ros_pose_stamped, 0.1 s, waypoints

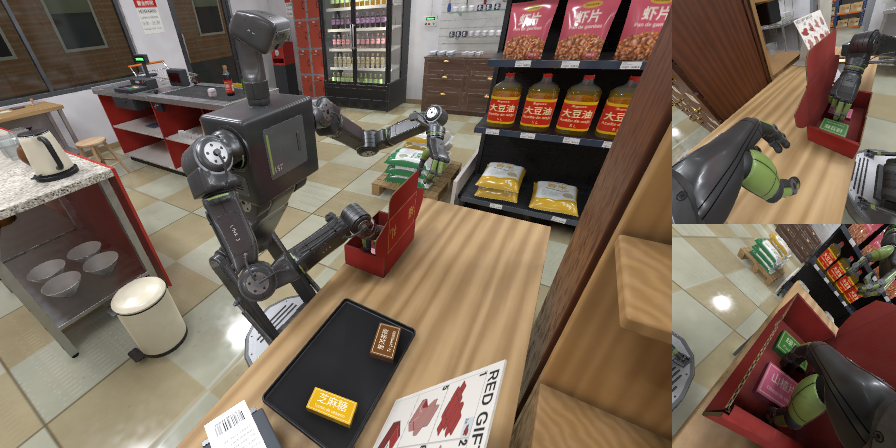R 351 69 819, 11 1 -99, -1 100 1, 63, tips 15 8 125, 24 88 125, 7 84 125, -10 41 62, -22 40 56. L 379 368 966, -26 -34 -91, -78 62 -1, 44, tips 15 -17 124, 23 -76 126, 6 -76 125, -10 -40 66, -22 -39 60. Base. Camera 722 -636 1477, -49 67 -56, 83 56 -7
right_pose: {position: {x: 0.3511, y: 0.0690, z: 0.8191}, orientation: {x: -0.004, y: 0.998, z: 0.003, w: 0.057}}
right_gripper: {position: 0.0627}
right_thumb: {thumb_x: 0.0145, thumb_y: 0.0085, thumb_z: 0.1246}
right_index: {index_x: 0.0237, index_y: 0.0881, index_z: 0.1253}
right_middle: {middle_x: 0.0066, middle_y: 0.0842, middle_z: 0.1253}
right_ring: {ring_x: -0.0096, ring_y: 0.0406, ring_z: 0.0623}
right_little: {little_x: -0.0220, little_y: 0.0402, little_z: 0.0560}
left_pose: {position: {x: 0.3791, y: 0.3676, z: 0.9661}, orientation: {x: 0.422, y: -0.880, z: 0.097, w: 0.194}}
left_gripper: {position: 0.0445}
left_thumb: {thumb_x: 0.0148, thumb_y: -0.0168, thumb_z: 0.1244}
left_index: {index_x: 0.0232, index_y: -0.0762, index_z: 0.1257}
left_middle: {middle_x: 0.0058, middle_y: -0.0765, middle_z: 0.1250}
left_ring: {ring_x: -0.0096, ring_y: -0.0401, ring_z: 0.0660}
left_little: {little_x: -0.0215, little_y: -0.0389, little_z: 0.0596}
base: {forward: 0.0000, left: 0.0000, turn_left: 0.000}

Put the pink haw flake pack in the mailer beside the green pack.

right_pose: {position: {x: 0.3515, y: 0.0693, z: 0.8252}, orientation: {x: -0.004, y: 0.998, z: 0.003, w: 0.058}}
right_gripper: {position: 0.0637}
right_thumb: {thumb_x: 0.0146, thumb_y: 0.0088, thumb_z: 0.1246}
right_index: {index_x: 0.0236, index_y: 0.0884, index_z: 0.1253}
right_middle: {middle_x: 0.0066, middle_y: 0.0844, middle_z: 0.1254}
right_ring: {ring_x: -0.0096, ring_y: 0.0401, ring_z: 0.0622}
right_little: {little_x: -0.0217, little_y: 0.0398, little_z: 0.0577}
left_pose: {position: {x: 0.3790, y: 0.3671, z: 0.9664}, orientation: {x: 0.422, y: -0.881, z: 0.099, w: 0.193}}
left_gripper: {position: 0.0438}
left_thumb: {thumb_x: 0.0149, thumb_y: -0.0178, thumb_z: 0.1245}
left_index: {index_x: 0.0232, index_y: -0.0764, index_z: 0.1257}
left_middle: {middle_x: 0.0058, middle_y: -0.0769, middle_z: 0.1250}
left_ring: {ring_x: -0.0096, ring_y: -0.0401, ring_z: 0.0658}
left_little: {little_x: -0.0213, little_y: -0.0386, little_z: 0.0580}
base: {forward: 0.0001, left: 0.0000, turn_left: 0.000}
